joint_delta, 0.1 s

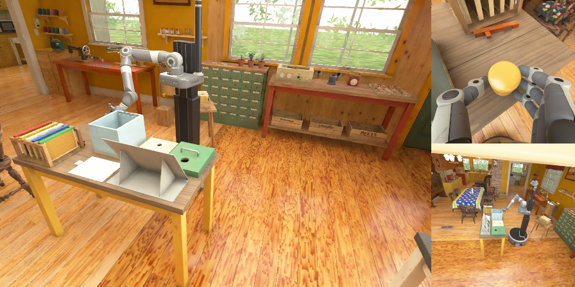R joints 71 82 46 121 30 -63 42, 597 -223 59, 66 -27 -70, -38 -92 0, 58, tips 0 -40 176, 30 37 178, 0 41 179, -30 34 177. Torso joints 861. Base. Camera 1548 1307 844, -75 -44 -49, -53 85 4

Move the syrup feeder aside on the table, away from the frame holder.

R500500500500499500500520t500489500i500512500m500509499r500514501
